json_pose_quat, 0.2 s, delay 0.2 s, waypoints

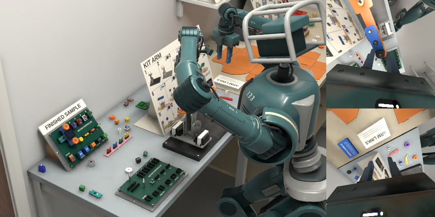R 271 -411 959, 0 0 -100, -84 55 0, 40. L 335 46 1050, 0 0 -100, -59 81 0, 32. Base. Camera 60 1492 1935, 20 -81 -54, -97 -24 0
{"right": {"position": [0.271, -0.411, 0.959], "rotation": [0.002, -0.475, 0.880, -0.001], "gripper": 0.040}, "left": {"position": [0.335, 0.046, 1.050], "rotation": [0.000, -0.310, 0.951, 0.000], "gripper": 0.032}, "base": [0.000, 0.000, 0.000]}

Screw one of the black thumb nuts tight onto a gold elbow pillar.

{"right": {"rotation": [0.000, -0.475, 0.880, 0.000]}, "left": {"position": [0.336, 0.046, 1.050], "rotation": [0.000, -0.672, 0.740, 0.001], "gripper": 0.031}}
